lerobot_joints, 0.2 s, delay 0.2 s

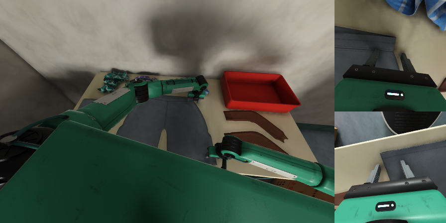R joints 46 52 -92 130 -135 80 -109, 323 -192 14, 0 1 -100, -20 98 1, 59. L joints 63 5 -83 58 57 -78 66, 682 -12 14, 11 4 -99, 20 -98 -1, 64. Torso joints 720. Base. Head 17 57. Camera 120 19 697, 51 16 -84, 29 -96 0
{"right_j1.pos": 45.8, "right_j2.pos": 51.6, "right_j3.pos": -91.8, "right_j4.pos": 129.9, "right_j5.pos": -135.2, "right_j6.pos": 80.2, "right_j7.pos": -108.7, "right_grip.pos": 53, "left_j1.pos": 62.5, "left_j2.pos": 4.6, "left_j3.pos": -82.5, "left_j4.pos": 57.6, "left_j5.pos": 57.5, "left_j6.pos": -77.5, "left_j7.pos": 66.2, "left_grip.pos": 58, "t1.pos": 720.3, "forward.pos": 0.0, "left.pos": 0.0, "turn_left.pos": 0.0, "pan.pos": 17.1, "tilt.pos": 57.3}

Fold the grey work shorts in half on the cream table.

{"right_j1.pos": 45.7, "right_j2.pos": 50.5, "right_j3.pos": -92.0, "right_j4.pos": 129.7, "right_j5.pos": -135.7, "right_j6.pos": 81.1, "right_j7.pos": -107.9, "right_grip.pos": 32, "left_j1.pos": 62.1, "left_j2.pos": 5.7, "left_j3.pos": -82.2, "left_j4.pos": 58.5, "left_j5.pos": 57.7, "left_j6.pos": -76.9, "left_j7.pos": 65.8, "left_grip.pos": 35, "t1.pos": 719.6, "forward.pos": -0.2, "left.pos": -0.1, "turn_left.pos": 0.0, "pan.pos": 17.2, "tilt.pos": 57.3}
